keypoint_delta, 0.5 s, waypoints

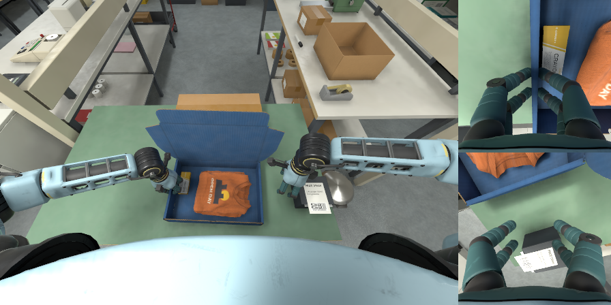R 201 564 199, 0 100 0, 32 0 95, 57, tips 19 -36 131, 19 37 132, -19 38 132, -19 -37 131. L -225 644 210, 0 100 0, 100 0 -5, 4, tips 19 10 131, 19 -10 131, -19 -10 131, -19 11 130. Base. Head 0 60. Camera 698, 0 87 50, 100 0 0

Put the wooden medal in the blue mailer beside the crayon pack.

R490507548509501503490501498t500502500i500497499m500496500r500502500 L370501498495499500504499498t500489495i500515493m500515494r500487494 B500500500 E499500
